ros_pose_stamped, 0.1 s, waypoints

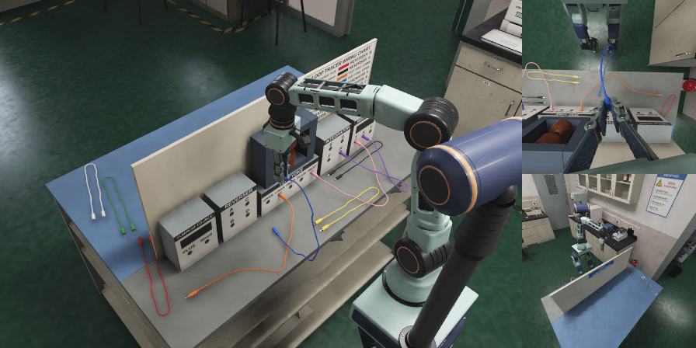R 445 91 1209, -3 0 -100, -26 96 1, 11. Base. Camera -171 751 2096, 52 -49 -70, -68 -73 0
pose: {position: {x: 0.4446, y: 0.0907, z: 1.2085}, orientation: {x: 0.134, y: -0.991, z: -0.001, w: 0.015}}
gripper: {position: 0.0110}
base: {forward: 0.0000, left: 0.0000, turn_left: 0.000}

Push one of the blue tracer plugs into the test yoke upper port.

pose: {position: {x: 0.4456, y: 0.0550, z: 1.1343}, orientation: {x: 0.086, y: -0.996, z: -0.001, w: -0.001}}
gripper: {position: 0.0000}
base: {forward: -0.0004, left: -0.0006, turn_left: 0.000}
